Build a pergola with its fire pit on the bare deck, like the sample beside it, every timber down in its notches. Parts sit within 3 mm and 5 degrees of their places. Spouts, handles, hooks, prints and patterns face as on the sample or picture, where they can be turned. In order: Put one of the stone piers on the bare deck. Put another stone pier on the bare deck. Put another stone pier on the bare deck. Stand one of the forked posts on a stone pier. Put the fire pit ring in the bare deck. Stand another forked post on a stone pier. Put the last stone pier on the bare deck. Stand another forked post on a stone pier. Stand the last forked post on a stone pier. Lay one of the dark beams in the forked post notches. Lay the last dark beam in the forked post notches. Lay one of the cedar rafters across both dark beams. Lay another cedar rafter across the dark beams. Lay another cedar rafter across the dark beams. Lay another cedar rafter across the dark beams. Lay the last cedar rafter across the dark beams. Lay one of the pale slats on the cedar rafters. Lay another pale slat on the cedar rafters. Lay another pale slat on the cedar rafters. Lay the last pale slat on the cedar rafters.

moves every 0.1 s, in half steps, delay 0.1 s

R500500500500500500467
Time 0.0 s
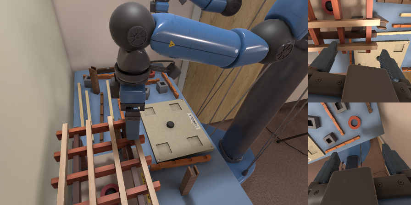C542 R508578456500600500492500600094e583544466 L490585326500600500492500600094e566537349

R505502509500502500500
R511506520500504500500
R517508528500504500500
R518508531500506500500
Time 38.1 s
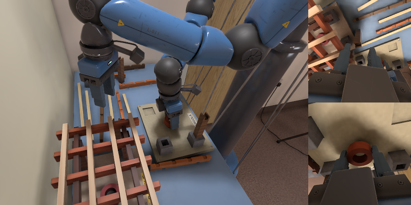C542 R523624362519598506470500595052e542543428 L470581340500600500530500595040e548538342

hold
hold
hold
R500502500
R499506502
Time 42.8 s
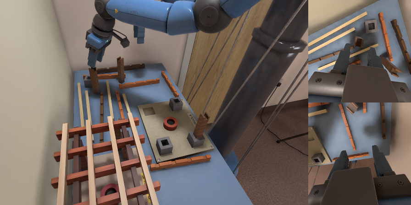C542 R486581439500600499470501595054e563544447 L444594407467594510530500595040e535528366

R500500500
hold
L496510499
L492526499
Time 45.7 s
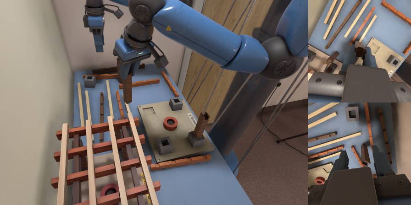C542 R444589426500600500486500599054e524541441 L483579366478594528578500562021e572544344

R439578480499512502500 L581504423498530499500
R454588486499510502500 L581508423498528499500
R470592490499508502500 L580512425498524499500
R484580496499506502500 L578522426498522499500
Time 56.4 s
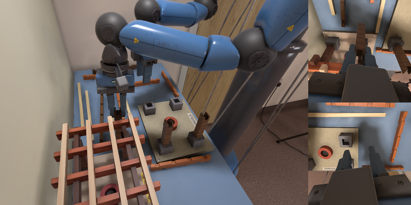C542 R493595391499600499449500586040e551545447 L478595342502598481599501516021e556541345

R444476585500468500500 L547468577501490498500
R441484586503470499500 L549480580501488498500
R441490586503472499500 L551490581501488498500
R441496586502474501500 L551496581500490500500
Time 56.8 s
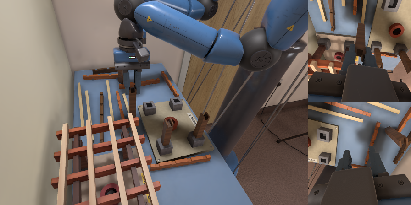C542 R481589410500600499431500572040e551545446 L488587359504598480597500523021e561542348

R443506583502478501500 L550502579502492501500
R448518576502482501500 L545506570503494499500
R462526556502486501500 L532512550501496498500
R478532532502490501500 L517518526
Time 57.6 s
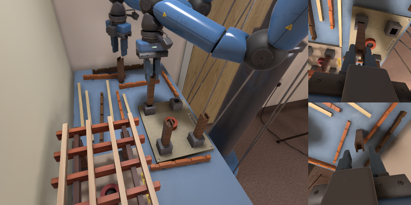C542 R466595432500600500417500556040e544545445 L501590379506598481595500530021e567543351

R500500500 L500500500
L500500500500498500500
hold
hold
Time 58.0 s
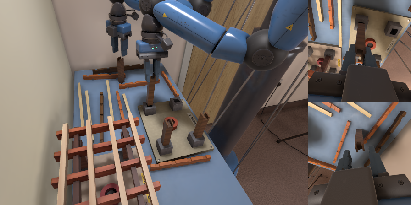C542 R466595432500600500417500556040e544545445 L501590379506598481595500530021e567543351

hold
L500502500
L500506500
L500510500
L500512500
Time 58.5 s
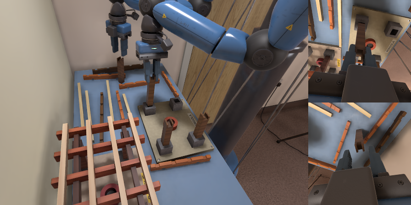C542 R466595432500600500417500556040e544545445 L501591379506598481595500531021e567543351

L500510500
L500510500
L502510501
L502510501
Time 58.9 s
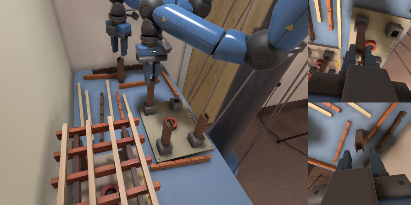C542 R466595432500600500417500556040e544545445 L501593379506598481595500531021e567543351

L500510500
L500510500
L500510500
L500510500
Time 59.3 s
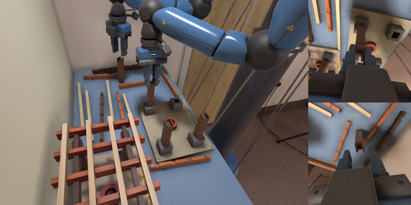C542 R466595432500600500417500556040e544545445 L501596379506598481595500531021e567543351

L500512500
L500512500
L500510500
L500508500
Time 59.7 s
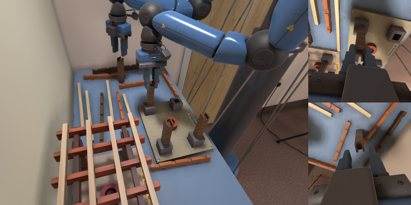C542 R466595432500600500417500556040e544545445 L501599379506598481595500531021e567543351

L500506500
hold
hold
R498518499
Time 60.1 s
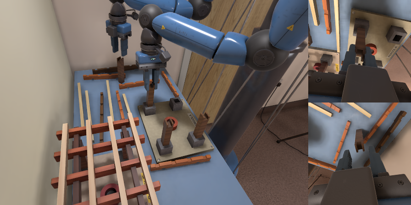C542 R466594432500600500417500556040e544545445 L501600379506598481595500531021e567543351

R498538499
R500546500
R500544500500498500471 L500502500500500500513
R500532500
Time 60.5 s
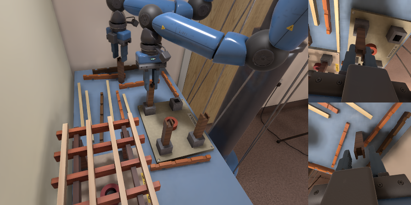C542 R466603432500600500417500556040e545545445 L501600379506598481595500531021e567543351

R500516500
R500506500
hold
hold
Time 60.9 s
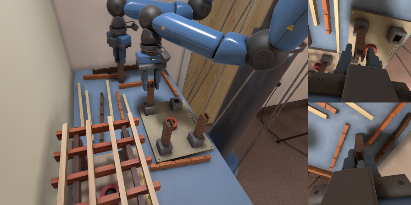C542 R466606432500600500417500555021e545545445 L501600379506598481595500531034e567543351

L500498500
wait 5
R503480499 L500480500
R508456497500496500500 L496460499
R524434484500488500500 L481444493501502503500
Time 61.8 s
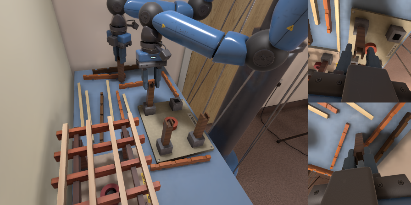C542 R466603431500600500416500555021e545545445 L501597379506598481595500531034e567543351

R545426469500480500500 L463438485503502503488
R567436456500474500500 L440460473504504506500
R579454448501470498500 L417490464506504507500
R583468443501466498500 L408514461505504509500
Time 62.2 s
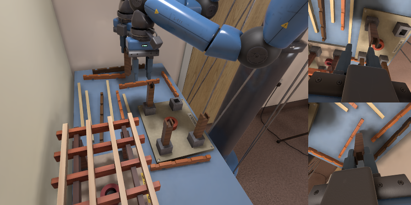C542 R477589424499600500409499541021e551545446 L491587375502599484596502528034e563542352

R583478443499464497500 L407528463506506511500
R583486445498462499500 L414544467508506512500
R582492447498462499500 L422556473508506512500
R583496445498462499500 L435570478508506512500
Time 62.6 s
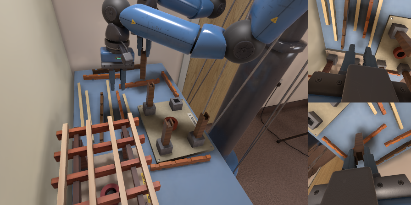C542 R495584411499600500401499514021e561544452 L471595367495599490597507525022e552539352

R585498444499464497500 L447580481509506510500
R588500443501466498500 L460588488507506509500
R591504440500466500500 L471586492505504509500
R591512440498470499500 L482570497504502506500
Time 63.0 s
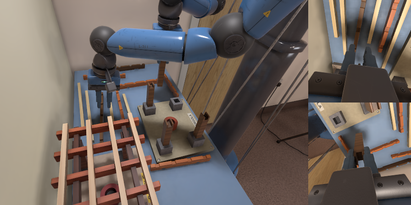C542 R514584399499600501401499487021e562543460 L460613364489599495597512521022e544536351

R584520446499476497500 L489550500503502503500
R559524461499484497500 L497526501
R532526479499490497500 L500508500
R515522491
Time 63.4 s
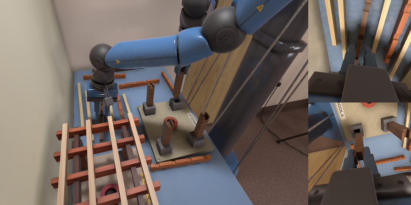C542 R529588389499600500404499472021e556543463 L458622363487599497597513520022e539533351

R506516496500498500500
hold
hold
hold
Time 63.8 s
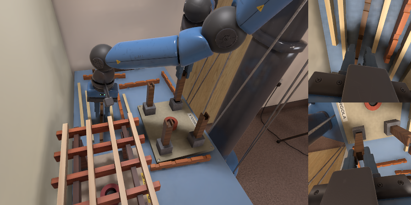C542 R530591388500600500405500470021e555543463 L458622363487599497597514520022e539533351

R501502498
R501506498
R500508500
R500510500
R500510500
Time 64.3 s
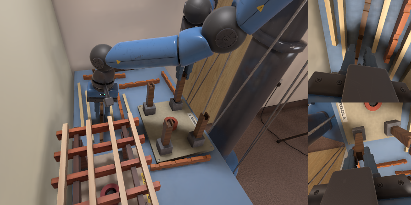C542 R530592388500600500405500470021e555543463 L458622363487599497597514520022e539533351

R500510500
R500510500
R500510500
R500510500
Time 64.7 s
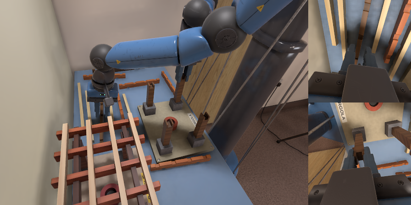C542 R530595388500600500405500470021e555543463 L458622363487599497597514520022e539533351

R500512500
R500512500
R500510500
R500510500
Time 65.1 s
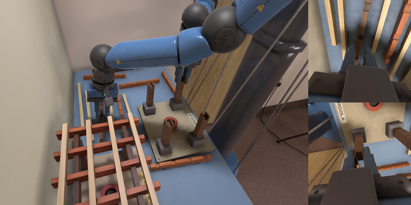C542 R530597388500600500405500470021e556543463 L458622363487599497597514520022e539533351

R500510500
R502510501
R502510501
R500508500
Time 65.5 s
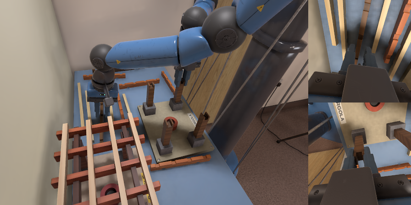C542 R530600388500600500405500470021e556543463 L458622363487599497597514520022e539533351

hold
hold
L498516499
L496532499
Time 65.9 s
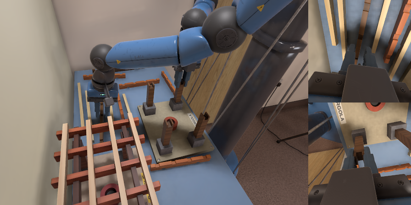C542 R530600388500600500405500470021e556543463 L458622363487599497597514520022e539533351

L496538499
R500502500500500500513 L494534500500500500478
L496524500
L498514499
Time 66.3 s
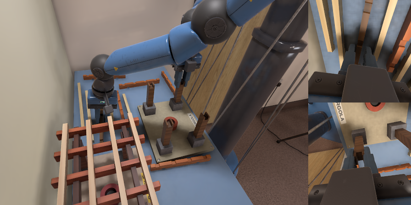C542 R530600388500600500405500470021e556543463 L457630363487599497597513520022e532529352

hold
hold
hold
hold
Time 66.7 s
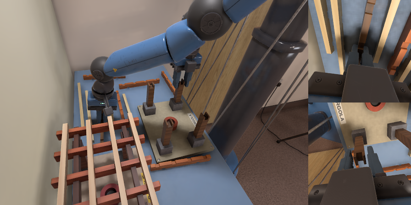C542 R530601388500600500405500470034e556543463 L457631363487599497597514520010e529527352

hold
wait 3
R500476500 L504478501
R497452503 L506452502
R478444521500510500500 L510428502
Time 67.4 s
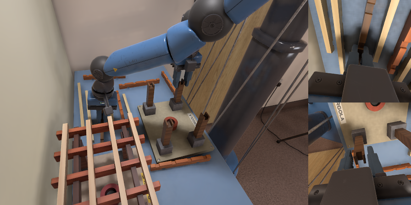C542 R530599388500600500405500470034e556543463 L457629363487599497597513520010e532529352

R457448543500520500495 L514410502501498498500
R439464561500526500500 L516398504
R428484572500532500500 L515394506501498498500
R424496575500536500500 L516394504500498496500
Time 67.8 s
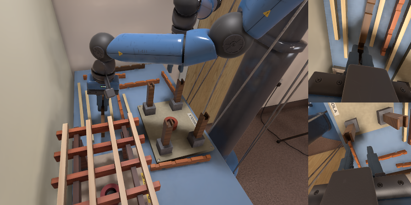C542 R523589394500600500402500480032e561542465 L459614363487599497597513521010e544536350

R426500571502536501500 L516394502500498496500
R432504567502536501500 L525398502501498496500
R436506563502538501500 L540406501502496494500
R440506558501538503500 L567434499500496494500
